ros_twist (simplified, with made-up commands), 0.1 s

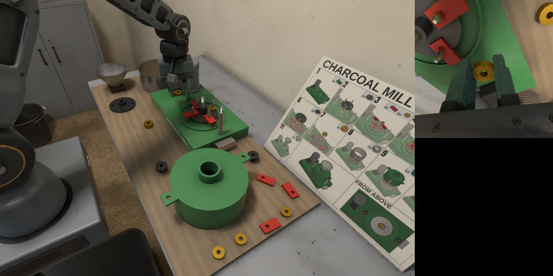R 489 187 132, 0 1 -100, -95 32 0, 24. Base. Camera 243 -420 521, 37 64 -67, 87 -50 1

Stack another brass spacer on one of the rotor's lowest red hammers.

twist: {linear: {x: 0.139, y: -0.070, z: 0.026}, angular: {x: 0.00, y: 0.00, z: 0.88}}
gripper: {position: 0.000}
cmd_vel: {linear: {x: 0.000, y: 0.000}, angular: {z: 0.00}}
